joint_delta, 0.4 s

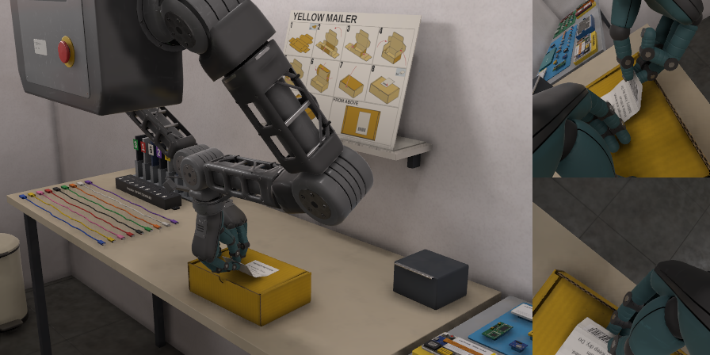R joints 30 24 -94 112 22 -85 -92, 254 -11 866, 68 6 -73, -72 -5 -69, 0, tips 15 40 124, 23 50 125, 8 50 125, -10 40 63. L joints 53 47 -111 108 43 -21 2, 301 79 844, 0 0 -100, -17 98 0, 35, tips 15 -22 124, 24 -73 125, 7 -72 125, -10 -40 66. Torso joints 524. Base. Camera -525 -1048 1440, 62 73 -29, 76 -65 -1

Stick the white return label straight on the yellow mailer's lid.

R515500531502576483471501t502518493i498492497m498491495r500501496 L499496498494502499499505t499502501i500500500m500494503r500500500 B500500500
